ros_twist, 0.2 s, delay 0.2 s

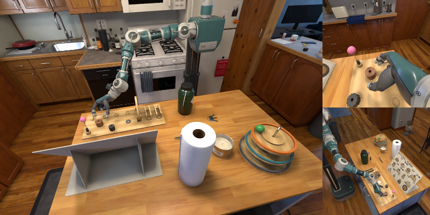R 388 -784 70, 60 -26 -76, -41 -91 -1, 67, tips 15 5 124, 23 86 125, 6 86 125, -10 40 66, -21 39 60. Base. Camera 1122 -534 667, -76 14 -64, 21 98 -4

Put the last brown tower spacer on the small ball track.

twist: {linear: {x: 0.035, y: -0.021, z: -0.053}, angular: {x: 0.00, y: 0.03, z: -0.01}}
gripper: {position: 0.052}
thumb: {thumb_x: 0.000, thumb_y: 0.011, thumb_z: 0.001}
index: {index_x: 0.000, index_y: -0.013, index_z: 0.000}
middle: {middle_x: 0.000, middle_y: -0.014, middle_z: 0.001}
ring: {ring_x: 0.000, ring_y: 0.000, ring_z: 0.000}
little: {little_x: 0.000, little_y: 0.000, little_z: 0.000}
cmd_vel: {linear: {x: 0.000, y: 0.000}, angular: {z: 0.00}}
